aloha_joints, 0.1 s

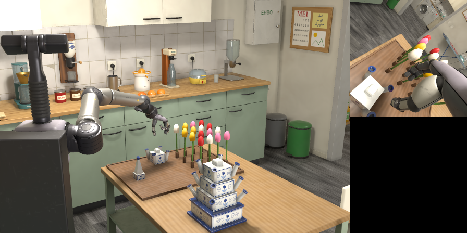R joints 111 -11 -59 72 51 -37 16, 592 -413 174, -1 0 -100, 49 -87 0, 48, tips 13 9 104, 19 70 106, 6 70 106, -8 34 55. Torso joints 822. Base. Camera -1342 -463 833, 96 -1 -28, -2 -100 -1
[1.945, -0.194, -1.031, 1.263, 0.888, -0.648, 0.272, 0.60, 0.013, 0.009, 0.104, 0.019, 0.070, 0.106, 0.006, 0.070, 0.106, -0.008, 0.034, 0.055, 0.822, 0.000, 0.000, 0.000]

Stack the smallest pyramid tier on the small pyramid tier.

[1.807, -0.197, -1.028, 1.178, 0.917, -0.603, 0.364, 0.60, 0.013, 0.009, 0.104, 0.019, 0.070, 0.106, 0.006, 0.070, 0.106, -0.008, 0.034, 0.055, 0.823, 0.000, 0.000, 0.000]
